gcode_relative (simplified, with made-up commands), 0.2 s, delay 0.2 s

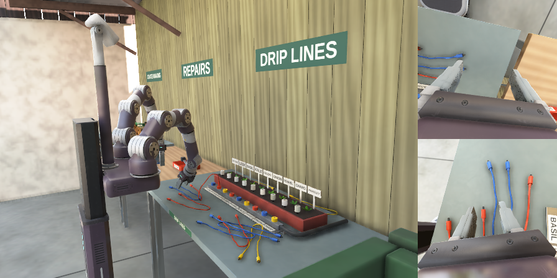R 370 181 68, -10 66 -75, 96 26 10, 47. L 323 434 155, 0 0 -100, 0 100 0, 94. Base. Camera -275 -1466 636, 44 88 -17, 89 -46 -4

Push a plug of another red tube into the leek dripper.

T1 G91 G1 X-3.9 Y0.3 Z-10.0 A4.6 B3.3 C-2.5 S47.1
